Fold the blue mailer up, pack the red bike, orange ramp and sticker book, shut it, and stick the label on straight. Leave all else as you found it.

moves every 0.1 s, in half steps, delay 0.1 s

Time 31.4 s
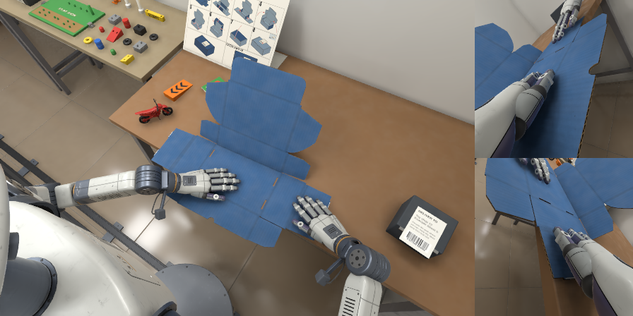C559 R544712303494599514455485588035t556604574i525648591m502660593r481649592l460625583e530675202 L465714337531595506406532487030t555396575i526357597m503347602r481356599l460377585e347685324

R507526461486506497500i504494506m505489513r502494507 L520534494493514523500i502503503r502504505
R507526461484506496500i504494507m505490512r502494507 L520534494493514523500m503520517r503504504
R504528472i504493507m505489513r502494507 L513536495495510523500
Ri504493507m505485516r502494508 Lr503504504
R502528490i504493507m505484517r501493508 Li502503503m503519517r503503503
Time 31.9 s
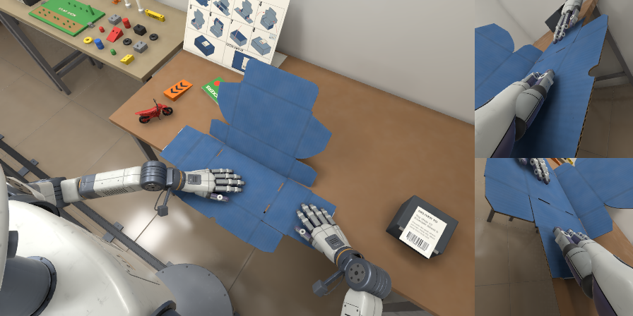C559 R545711296495599514462485591034t556604574i526647593m503659595r482648593l460625583e528673194 L469714337532595504406533494029t555396575i526357597m503347603r481357599l460377585e350684328

Ri503493506m505484518r501492509 Li502502503m504519517
R502530492484496496500i503495505m504484517r501491510
Ri503495503m504483517r500491510 L501534496r503503504
Rm504484517
Ri502496503m504483517r500491510 L503528497i501502503r503503504
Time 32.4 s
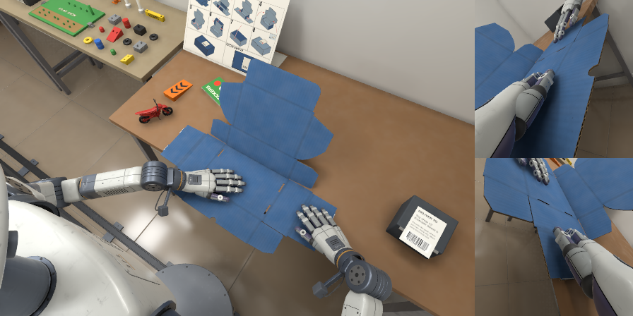C559 R545711296496599516462484591032t556604574i528645594m504657597r483646596l460625583e528673194 L469714336532595504406532494030t555396575i527356597m504346602r482356598l460377585e350684328

Ri501496504m504482518r500490510 L503520497
Ri500495505 L503506497i501502502r502502503
Rm504480519 L501490496m503519516r502502502
R500532490i499495505m504480520r500490511 L503480497i501501501r501502502
Ri499495506m504479520 L503478497i499499498m504517513r499498497
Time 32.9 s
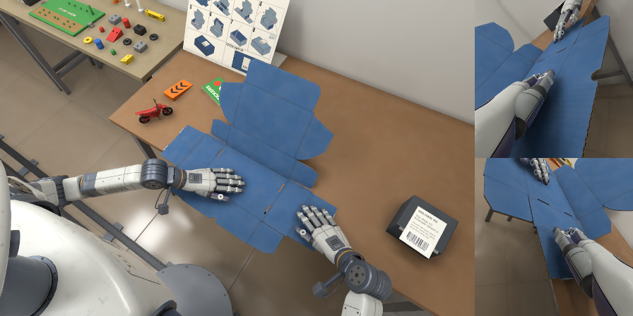C559 R545711296496599516462484591031t556604574i529644594m504657598r483646596l460625583e528673193 L469711336529596503404529494027t555396575i528359599m504350606r484358601l460377585e352684330

Ri498495506m504478520r499490511 L501486496i499498498m503512509r498497496
Ri498495507m504478521r499491510 L498496498m502506504
Rm504477521r499491509 Lm501501501
Ri498495507m504476521r499490510 Lm501499500
Ri498493508r499491509 Li500500499m501498499
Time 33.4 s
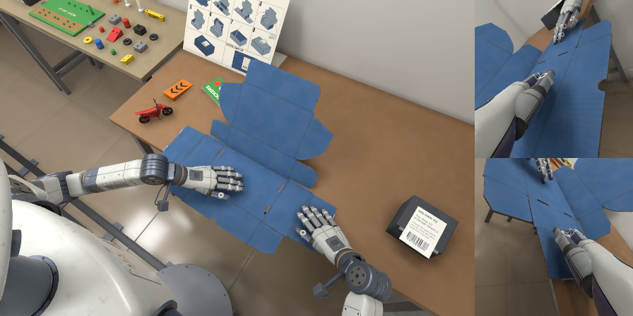C559 R545711296496598517462483591031t556604574i528644595m504656599r483645597l460625583e527673193 L469708336524597502403524494024t555396575i527356597m506359614r483355598l460377585e354684332

R502532490i497494507m504476521 L502502500i500499499m500498498
R502524490i498495506m504475521r499491508e509490512 L504492501i500500499m500498498e502492498
R502508490i498495506e509474512 L504476501m500496496e503476497
R502488490i498496505m504475521e511456513 L504458501m499493493e502460498
R502472490r499493506e514446509 L502448500m498492492e502452502
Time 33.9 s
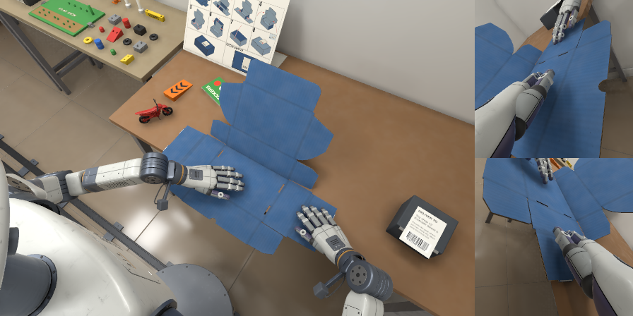C559 R545709296495599516461484591028t556604574i527642599m504653602r482642600l460625583e527672194 L469706336523597501403523495025t555396575i527357597m506355611r483355598l460377585e355682332

R501464494i499501499r499497502e513446507 L502446500e502452502
R500466498i501503496m501482512r500504496e508450508 L502456500m499497497e500454500
R500476498i501504495m500490506r501507494e505460507 L500472500e499460496
R502488498m499499501 L500490500m500499499
Rm497516489r501504496
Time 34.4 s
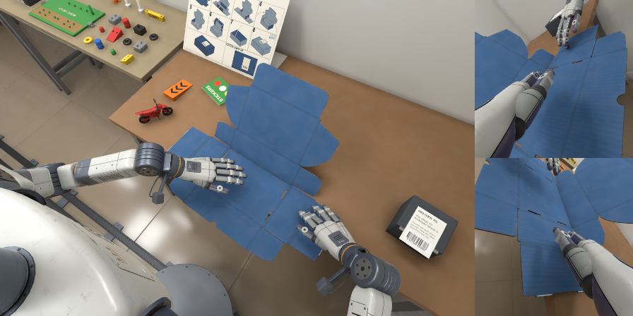C559 R545701295496600509461490591016t556604574i526642599m508628622r482640602l460625583e528660194 L469694336522597501403522495029t555396575i527357596m504347603r483355598l460377585e355671333

Rm497520486r500503497
Rm498516487
Rm499509491
Rm499506493 Li500500501
Lt509506503i499504505m500502502
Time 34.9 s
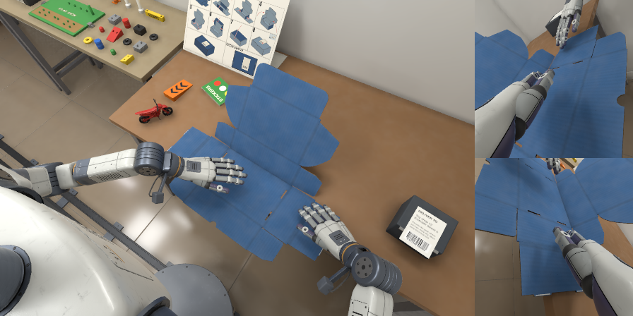C559 R545701294497600508461491591027t556604574i526643597m505650606r482645597l460625583e529659195 L469694336522597501403522495030t555396575i527357596m504347602r483355598l460377585e355670332

Rm500503497 Lt523529518i497513514m500512511r500505505l501501501
Lt517559536i495527522m500526518r502512511l503505506
Lt485584546i495529521m500535519r504526519l507509510
Lt446588533i497520512m500529512r504530518l510515514
Lt448561515i499514507m500519506l508511510
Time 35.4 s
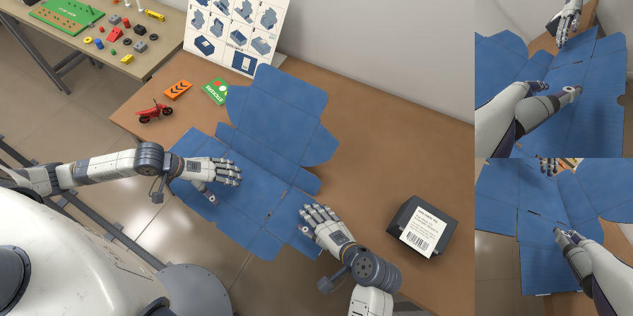C559 R545701294497600508461491591029t556604574i526643597m504654602r482645597l460625583e529659195 L469694336522597501403522495058t574449609i523380618m504371620r485368609l463381590e355670332

Lt463532501m500512502r501514506
Lt485513497l502505503
Lt493506498
Lt496503499
hold
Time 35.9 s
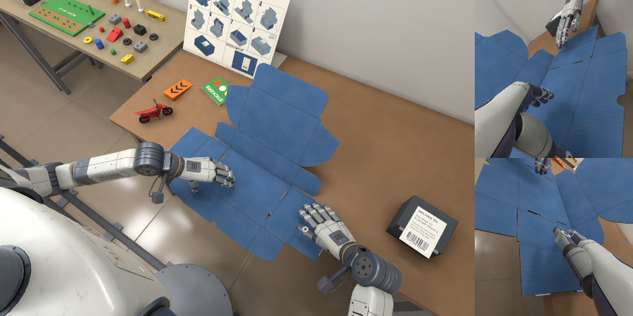C559 R545701294497600508461491591029t556604574i526643597m504654602r482645597l460625583e529659195 L469694336522597501403522495096t517511623i522394624m504393625r487393622l472398603e355670332

hold
hold
R499496479505490503500 L502478502500502500500t500493501i499509501m500507500r500507500l500505503
R498490456512480509500 L505458505502506502500t500488501m500512500r500512500
R496488436518470512500 L516456518505516505500t500492501
R494490429520468513500 L528474531508526508500t500495500i500504500m500505500r500504500
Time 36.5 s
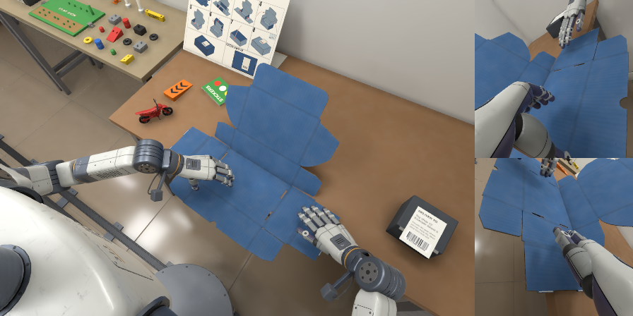C559 R545700291494599511455487589029t556604574i526643597m504654602r482645597l460625583e528658192 L470691336522598501403522497090t515506624i521402625m504400625r487400622l473403606e356669334

R485500423519466515500 L534488541510534510500t500496500i500504500r500501500
R473512418519466517500 L535496545509536512500t500491501i500506501m500501500
R460530415520468519500 L535498543509536512500t499500500i501500500
R452548415520470519500 L536498541510536510500i500499500
R457574435516476518500 L536498541510536510500
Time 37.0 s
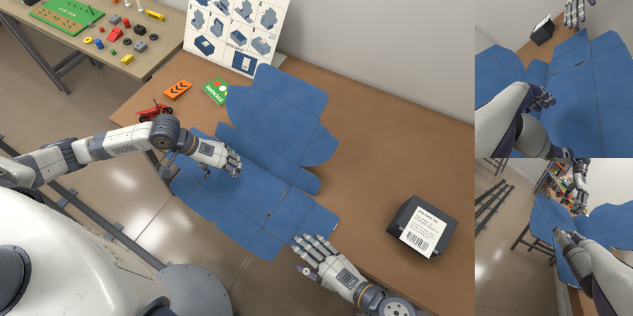C559 R539701273477594524436467569029t556604574i526643597m504654602r482645597l460625583e521656182 L477687345514599504404513523075t515497625i521408626m504405625r487405622l473404606e368662349

R468594460513482515500 L536504541510536510500t500502500i500499500
R476608486511490513500 L536516541510534510500
R477604503509496512500 L531534534508530508500
R454576522505498507500 L517550522507518506500
R428542539502498502500 L506560508
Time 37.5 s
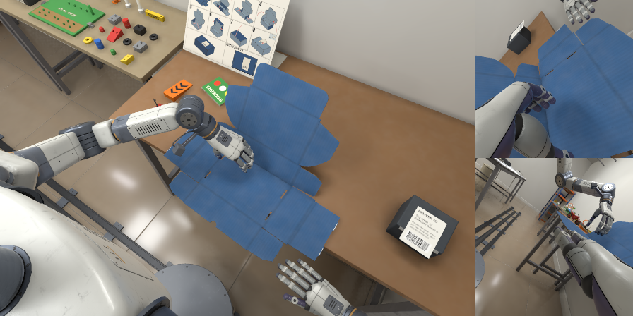C559 R531722264462587532433450555029t556604574i526643597m505654602r482645597l460625583e514664186 L485690355507599509414502551080t515501625i521406626m504406625r487405622l473404606e383656356

R409514549 L500556502
R404504552 L498546500500500500500
R401498556 L500526500
R403498556
R405498558 L498526502t501499500
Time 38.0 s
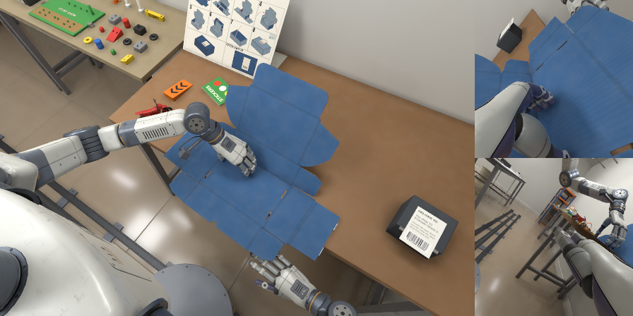C559 R510727275461586532433449554029t556604574i526643597m505654602r482645597l460625583e504670189 L486699356508599510416501554081t514502624i521406625m504406625r487405622l473404606e384659354

R407496557498500500500 Lt501498500
R409490555
R417482549498502500500 Lt501497500i501498500
R443464532498502498500
R470444516499502496500
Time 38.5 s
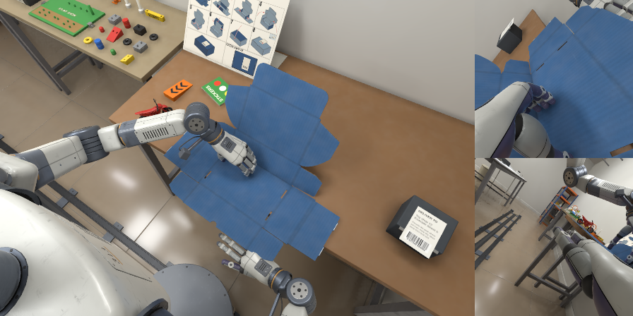C559 R488726288461587531433451555029t556604574i526643597m505654602r482645597l460625583e495675191 L486699356508599510416502554081t514502624i521407625m504406625r487405622l473404606e384659354

R496432507499504494500 Lt502496501
R506428510502504492500
R518430519505504487500
R522436528508504483500 Lt501496501
R530448538508504481500
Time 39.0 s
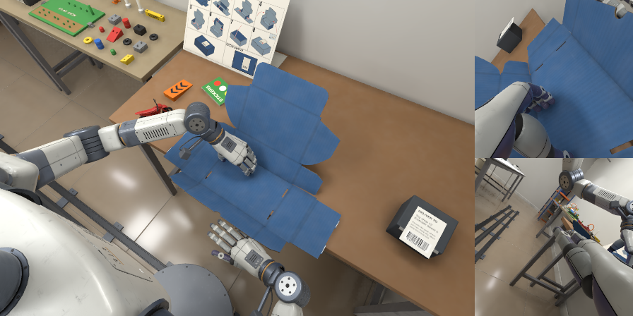C559 R485711291467589532432454557029t556604574i526643597m505654602r482645597l460625583e496673188 L486699356508599511416501553081t515501624i520405625m504406625r487405622l473404606e384659354

R535458545509504479500l498500499 Li503499500
R540468550509504477500
R541474552509504477500l496502496 Li503500500
R545480555509504477500l495502497 Li503500500
R545488555507504479500l495501498
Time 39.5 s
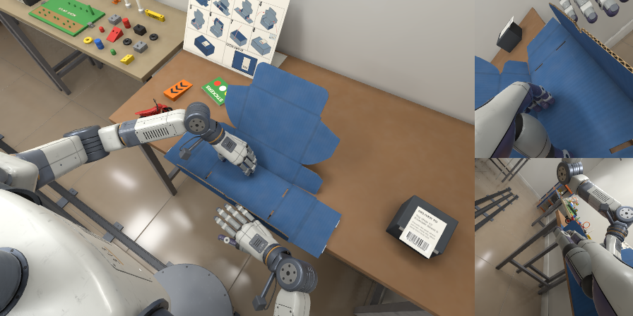C559 R493701301485591540426463556029t556604574i526643597m505654602r482645597l463622586e502674193 L486699356508599511415501553080t515501624i520405625m504406625r487405622l473404606e384659354

R545496555505504479500 Li504500500
R542504551501502480500l497499500e518512547
R538508548498502481500l501500500 Li504501501
R535514545498502483500r496499501
R528522537496504489500l502500501
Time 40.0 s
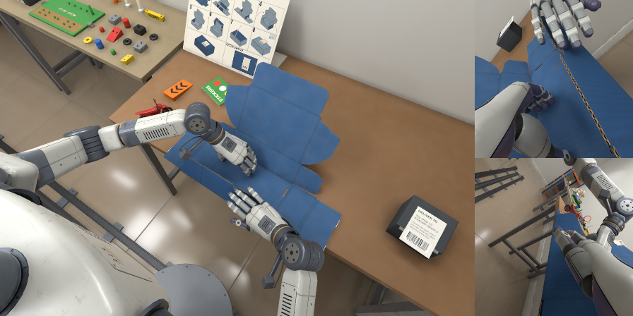C559 R504699313501590543421474555029t556604574i526643597m505654602r486646597l458623584e508676204 L486699356507599511415500553080t515501624i520405625m504406625r487405622l473404606e384659354

R522532528495504493500r495499501
R513540515r494498502
R506544508
R503552505r493496505 Li504501500
R503554505m501496505r494493509
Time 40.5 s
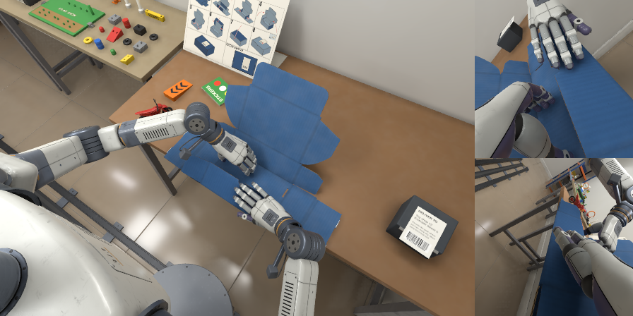C559 R508704318506589544420478556031t556604574i526643597m504657598r484650591l460623585e509677208 L486699356508599511415501553080t515501624i520405625m504406625r487405622l473404606e384659354

R501546504m502496506r495491511 Lt500496501i504502500
R502536502m503494508r497490513
Rm504492511 Lt501496501i504502501
R503530503483504492500i501498503m504489514r498487516
Rm505489513r499486518
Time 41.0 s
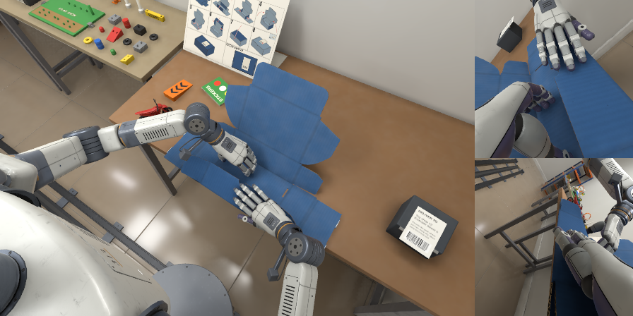C559 R508708318504588548420474555034t556604574i526645595m502660593r480653586l459623585e507677207 L486699356508599511415501553081t514501625i521405625m504406625r487405622l473404606e384659354

Ri502497503m505488514r499484519 Lt501498500i502503501
Rm505485516r500483520 Lt501495500i500504500m500502500
R503530503i501498502m505485517r500482521l501500500 Lt501491501i500507501m500503500
Ri501498502m506484517r500480522 Lt501489501i500507501
R504522501i501498503m506484517r501480522 Lt502492501i501505501m500501500
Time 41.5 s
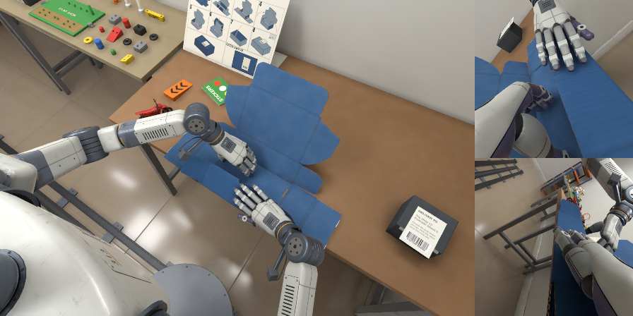C559 R507708318503588548421473554032t556604574i527643597m503658595r480651588l460623585e507677207 L486699356508599511415501553080t513501624i520405625m504407625r487405622l473404606e384659354

R504504499483502492500i500499502m506484517r501479522 Lt502495501i501504501m500499500
R503488497485502495500i499500500m505484516r501478521e507500506 Lt502496500
R502476492486502497500i499501498m503486513r501480519e507498504 Lt502497500i501503500
R498474481485504501500m501489510r501482516 Lt502498500m500499500
R493480466487504503500m500493506r500485512
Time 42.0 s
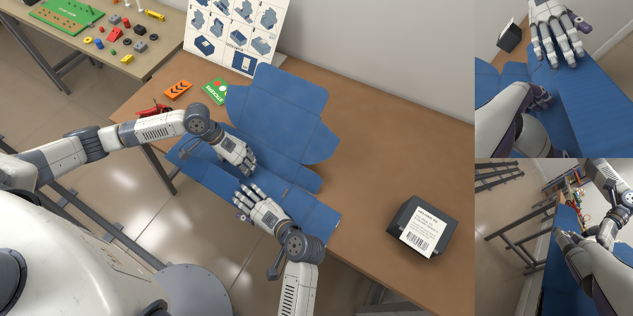C559 R506703317503588547420474554024t556604574i527642598m509645610r482640602l460623585e508677207 L486699356508599511416501554080t514501624i520405625m504407625r487405622l473404606e384659354

R488486454486504507500m497506495r500488509 Li501502501
R485490447488504509500m496512490r500493505
R491488439485504511500m496512489r500497502 Lt501498501
R502486429483504511500m498507492r500502498e500474445
R512482421482504508500m499503496r500503497e505468440 Lm500499500
